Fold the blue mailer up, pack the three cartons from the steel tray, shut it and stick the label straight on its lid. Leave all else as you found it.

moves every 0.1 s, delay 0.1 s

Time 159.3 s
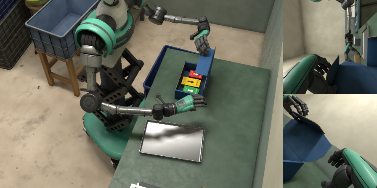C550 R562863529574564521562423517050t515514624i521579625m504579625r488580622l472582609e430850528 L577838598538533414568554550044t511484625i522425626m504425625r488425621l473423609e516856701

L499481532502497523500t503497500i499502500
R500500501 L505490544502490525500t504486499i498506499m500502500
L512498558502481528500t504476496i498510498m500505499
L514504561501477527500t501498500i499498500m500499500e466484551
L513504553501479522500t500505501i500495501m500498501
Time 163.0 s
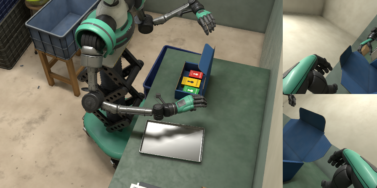C550 R562863530574564521561423517050t515514624i521579625m504579625r488580622l472582609e431854533 L581834633537557426504578562040t515480625i521426626m504425626r488425621l473423609e497866692

Re514520533
Re517519535
R500500499500501500500e520517536
R500500499e521513535
R500501500e514507522
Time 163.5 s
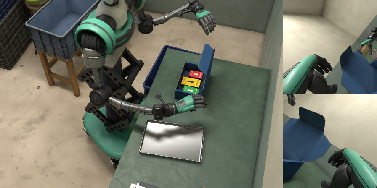C550 R562863529574564521562423517050t515514624i521579625m504579625r488580622l472582609e439864549 L581834633537557426504578562040t515480625i521426626m504425626r488425621l473423609e497866692

Re506502509
hold
hold
hold
L507514501500500504500t500501500i500499500
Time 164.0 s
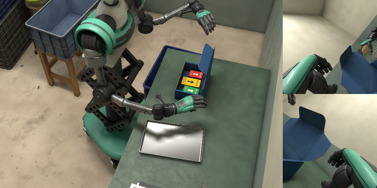C550 R562863529574564521562423517050t515514624i521579625m504579625r488580622l472582609e442866555 L581834633537557426504578562040t515480625i521426626m504425626r488425621l473423609e497866692

L515529501501499509500t500505500i500495500m500495500r500495500l500495500
L524547501501498514500
L529555501502497517500t500504500
L526551500502494516500l500499500
L519538497501489512500e495502498
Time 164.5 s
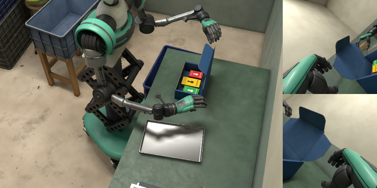C550 R562863530574564521562423517050t515514624i521579625m504579625r488580622l472582609e442866555 L591853634526564428486576563049t515485625i521421626m504421626r488420621l473418609e499866692

R499499504 L508525489500480506500e475506504
R499499508 L498515482498473501500e461507510
R500499512500501500500 L492506480498477498500e464505512
R501500513 L491501482498486497500e478502510
R502500513 L493499485499494498500e490500508
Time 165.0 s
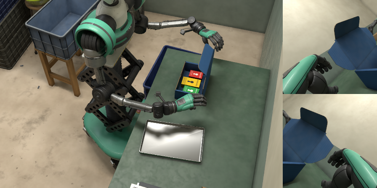C550 R562863533574564520562423517050t515514624i521579625m504579625r488580622l472582609e442866557 L593863627544565438462576553050t515485625i521421626m504420626r488420621l473418609e488868694

R502500513e494500500 L493500489e494499507
R497500510 L491500495e493499506
R492501508 L488500500
R488502509 L485501502
R486503510i502501500 L483502502i501499500
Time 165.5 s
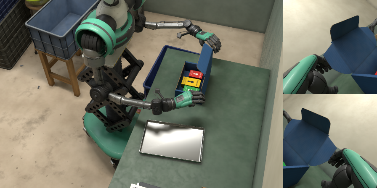C550 R561863537574564520562423516050t515514624i520578625m504579625r488580622l472582609e438867558 L589863624547564439461577551050t515485625i520422626m504420626r488420621l473418609e484867697

R487503512 L483502500i502499500
R489503513499498501500 L484502498500502500500
R492503514499496501500 L485502496500503500500i502498500
R494503514499495501500i503502500 L486502495501504500500i502498500
R496504515500493501500 L487503494501506500500
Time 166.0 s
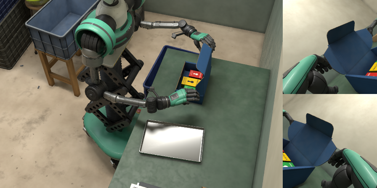C550 R554864542574564522561423518050t515514624i520579625m504579625r488580622l472582609e432868561 L582864624546564438462577551050t515485625i521421625m504420626r488420621l473418609e478867699

R497503515500491501500i503502501 L489502493501509500500
R500498513499488501500 L492498492501512500500
R503493511498485502500 L495492491502515500500
R504490510498482503500 L497490490503518501500i501500500
R503490509499481503500i500502500 L497490490503519501500
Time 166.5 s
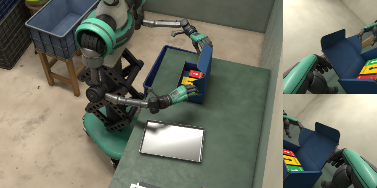C550 R554863549567565534558424530050t515514624i522578626m504579625r488580622l472582609e433867557 L577863620533565432472576559050t515485625i521422625m504420626r488420621l473418609e481866702

R503494509500481502500i500503500 L496494491502519501500
R502498508500482500500 L496497493500518500500i500497500
R500499501500487500500i500503500 L499499500500512500500
R497499492500493500500i500503500 L503499508500506500500i500497500
R493500478 L509499522500502500500
